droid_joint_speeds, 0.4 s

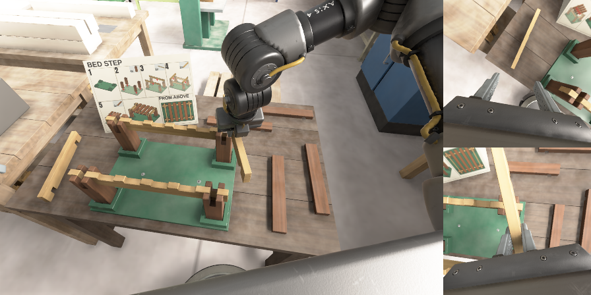R joints 110 15 -112 120 -71 -11 14, 503 -118 252, 35 0 -94, -1 -100 0, 18. L joints 115 78 -115 110 -72 -7 -55, 478 534 256, 34 3 -94, 8 -100 0, 72. Torso joints 791. Base. Head -10 53. Camera 123 -13 698, 59 -10 -80, -17 -98 0

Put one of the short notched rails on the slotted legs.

[0.13, -0.49, -0.14, -0.04, 0.05, 0.19, 0.99, 1.00, 0.00, -0.01, 0.00, 0.00, 0.00, 0.00, 0.01, 0.35, 0.000, 0.000, 0.000, 0.000, 0.00, 0.00]
